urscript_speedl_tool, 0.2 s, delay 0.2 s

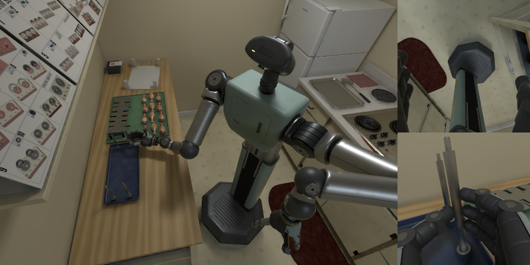R -424 1008 873, -99 1 17, 17 2 99, 7, tips 0 -20 144, 23 4 145, 0 5 146, -23 5 146. L 281 775 235, 0 100 0, -94 0 33, 126, tips 0 76 145, 23 -74 147, 0 -74 147, -23 -74 147. Base. Camera 1106, 1 74 68, 100 -1 0

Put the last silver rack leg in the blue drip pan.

speedl(in_tool([-0.012, 0.000, 0.000, 0.00, 0.00, 0.00]), a=5) # right
rq_move(255) # right
set_thumb([0.000, 0.000, 0.000]) # right
set_index([0.000, 0.000, 0.000]) # right
set_middle([0.000, 0.000, 0.000]) # right
set_ring([0.000, 0.000, 0.000]) # right
speedl(in_tool([0.000, 0.000, 0.000, 0.00, 0.00, 0.00]), a=5) # left
rq_move(0) # left
set_thumb([0.000, 0.000, 0.000]) # left
set_index([0.000, 0.000, 0.000]) # left
set_middle([0.000, 0.000, 0.000]) # left
set_ring([0.000, 0.000, 0.000]) # left
set_base([0.000, 0.000, 0.00])
